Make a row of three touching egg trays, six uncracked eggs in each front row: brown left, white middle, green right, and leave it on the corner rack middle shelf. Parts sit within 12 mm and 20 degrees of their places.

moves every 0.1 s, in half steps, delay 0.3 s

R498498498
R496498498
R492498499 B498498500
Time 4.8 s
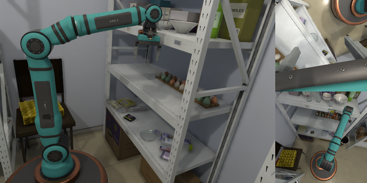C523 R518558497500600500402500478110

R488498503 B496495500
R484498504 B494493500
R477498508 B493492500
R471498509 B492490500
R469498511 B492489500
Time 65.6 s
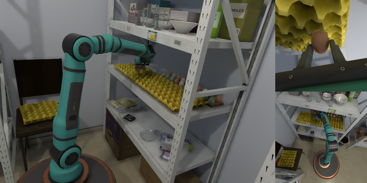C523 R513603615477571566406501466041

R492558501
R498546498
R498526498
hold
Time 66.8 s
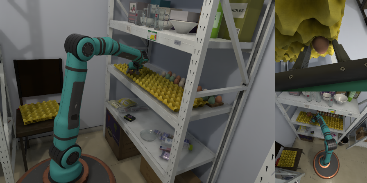C523 R497616624467571562412500453053

R506450499
R534442505
R571452513
R604472522
R620488525
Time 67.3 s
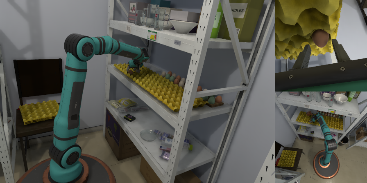C523 R498611624467571562412500453053

R624496526
R626498526
R624498526502500500500
R626498526
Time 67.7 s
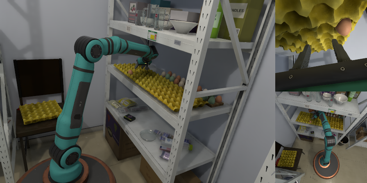C523 R517606629467571562412500453053

R626498526
R626498526
R624498524
R618498523
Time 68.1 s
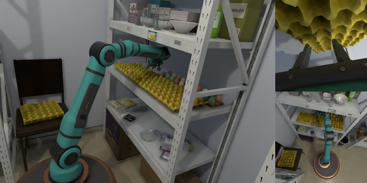C523 R537606633466571562412500453053

R599498519
R573498515
R537496508
R516496502
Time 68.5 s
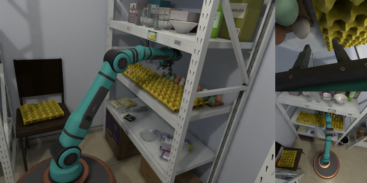C523 R563607639466571562412500453053

hold
hold
hold
R498518498
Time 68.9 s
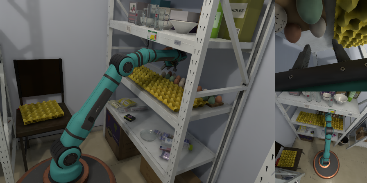C523 R570607640466571562412500453053

R498538498500500500497
R498550498
R498546498500500500497
R498530496
R498514496500500500497
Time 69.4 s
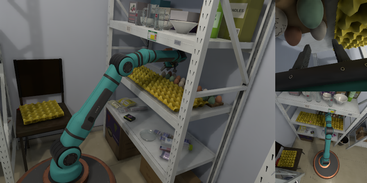C523 R570610640467571562412500453050

R498502498
R498498498500500500497
hold
R496496498500500500497
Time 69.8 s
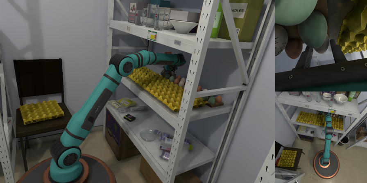C523 R570617640466571562412500453044

hold
R498492498
R498474498
R494452495
R479428490
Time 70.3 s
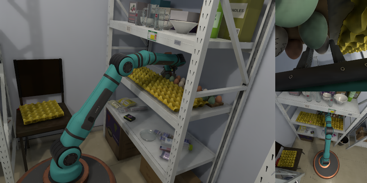C523 R571617640467571562412500453040

R456420480
R425438467
R402466457
R390490451
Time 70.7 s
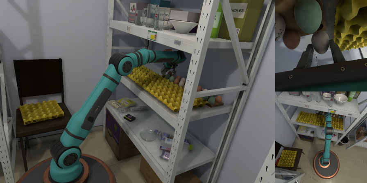C523 R569609640466571562412500453040

R386496451
R386496451
R386496449
R386496449
